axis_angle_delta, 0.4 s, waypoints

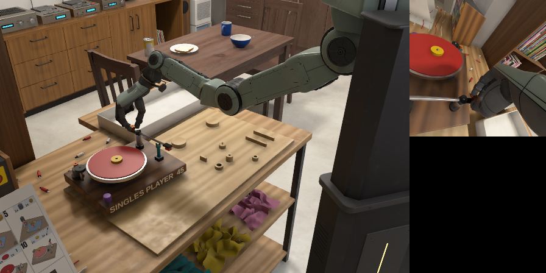R 634 482 142, 0 0 -100, 1 100 0, 9, tips 19 39 148, 31 67 150, 8 68 149, -14 52 68. Base. Camera -682 571 869, 82 -23 -52, -27 -96 0

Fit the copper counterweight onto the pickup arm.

position: -0.1 0.0 -0.9; rotation: -0.69 0.57 0.45 0.1; gripper: 0.0; thumb: 0.3 1.4 -0.4; index: -0.2 -0.9 -0.3; middle: 0.0 -0.5 -0.2; ring: 0.0 -0.1 0.0
base: 0.0 0.0 0.0
